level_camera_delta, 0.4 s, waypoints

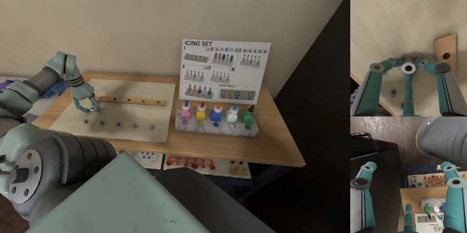R 397 281 -9, 0 100 0, -76 0 65, 142, tips 0 -82 147, 71 41 147, -71 41 147. L -417 514 508, 0 100 0, -7 0 100, 32, tips 0 24 147, 21 -12 147, -21 -12 147. Base. Head 41 49. Camera 1403, 0 75 66, 100 0 0

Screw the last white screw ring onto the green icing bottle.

R500500500 L500501500500500500481t500492498i489507496m510506496 B500500500 E499500
